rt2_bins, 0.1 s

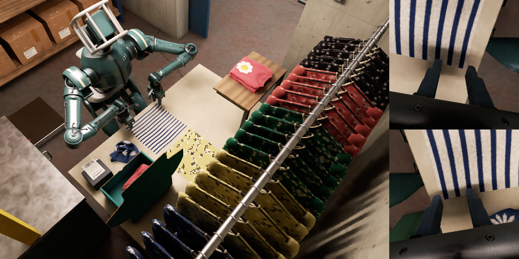R 274 -115 44, 1 6 -100, 100 1 1, 36. L 270 128 45, 0 -3 -100, -100 -1 0, 36. Base. Camera 1176 -589 1501, -34 42 -84, 75 66 3

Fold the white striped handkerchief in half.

0 127 129 122 123 128 128 172 128 128 121 129 128 128 171 128 128 128
